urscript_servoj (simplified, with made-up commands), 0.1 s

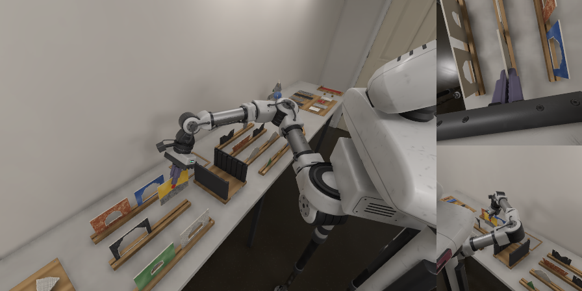R joints 72 108 -85 109 -59 66 -31, 727 -37 190, 18 38 -90, 91 -42 0, 2. Torso joints 634. Base. Camera 444 440 753, 19 -78 -60, -96 -26 3
servoj([1.2577, 1.8866, -1.4866, 1.8957, -1.0291, 1.1596, -0.5350])
rq_move(250)
set_torso([0.634])
set_base([0.000, 0.000, 0.0000])

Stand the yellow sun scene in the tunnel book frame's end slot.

servoj([1.3509, 1.8902, -1.4230, 1.8510, -0.9626, 1.2520, -0.6391])
rq_move(255)
set_torso([0.633])
